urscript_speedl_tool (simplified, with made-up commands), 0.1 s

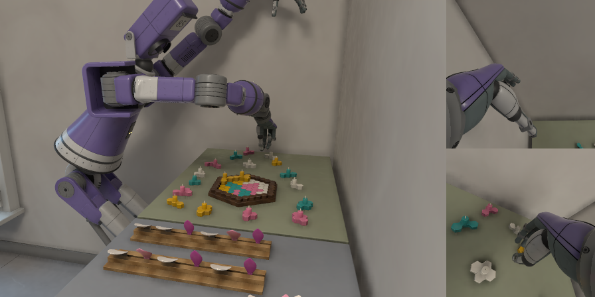R 169 372 1350, 0 100 0, 51 1 86, 22, tips 15 28 125, 24 65 126, 6 65 126, -10 41 66. L 247 -149 1391, 20 95 -23, -97 18 -14, 96, tips 15 12 123, 21 -106 124, 4 -106 125, -13 -107 122. Base. Camera 1251, 0 27 96, 100 -1 0

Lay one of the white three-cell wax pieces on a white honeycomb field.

right: speedl(in_tool([0.016, 0.216, 0.016, 0.00, 0.00, 0.00]), a=5)
right: rq_move(196)
right: set_thumb([0.000, 0.000, 0.000])
right: set_index([0.000, 0.000, 0.000])
right: set_middle([0.000, 0.000, 0.000])
right: set_ring([0.000, 0.000, 0.000])
left: speedl(in_tool([0.000, 0.000, 0.000, 0.00, 0.00, 0.00]), a=5)
left: rq_move(0)
left: set_thumb([0.000, 0.000, 0.000])
left: set_index([0.000, 0.000, 0.000])
left: set_middle([0.000, 0.000, 0.000])
left: set_ring([0.000, 0.000, 0.000])
set_base([0.000, 0.000, 0.00])
